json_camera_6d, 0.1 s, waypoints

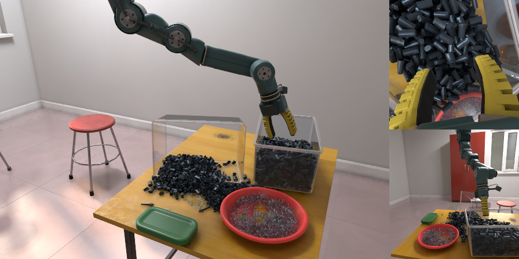R 305 16 1080, 37 87 31, 82 -15 -55, 57. Base. Camera 603, 0 -92 -39
{"arm": {"position": [0.305, 0.016, 1.080], "rotation": [0.429, -0.462, 0.776, 0.824, -0.152, -0.546], "gripper": 0.057}, "base": [0.000, 0.000, 0.000]}

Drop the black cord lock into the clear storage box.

{"arm": {"position": [0.283, -0.064, 1.049], "rotation": [0.430, -0.458, 0.778, 0.826, -0.148, -0.544], "gripper": 0.092}, "base": [0.000, -0.001, 0.000]}
